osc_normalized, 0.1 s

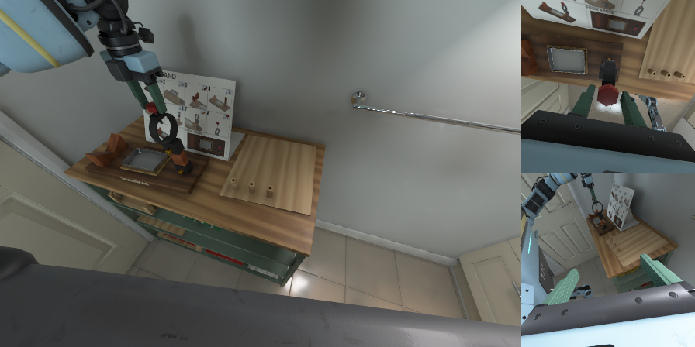R 328 -319 370, 36 82 -45, 90 -43 -6, 110. L 579 337 290, -2 0 -100, -27 -96 1, 46. Base. Camera 181 8 528, 64 7 -77, 11 -99 0

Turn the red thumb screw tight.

[0.000, 0.000, 0.000, 0.000, 0.000, 0.000, -1.00, 0.000, 0.000, 0.000, 0.005, 0.002, 0.346, 0.16, 0.000, 0.000, 0.000]
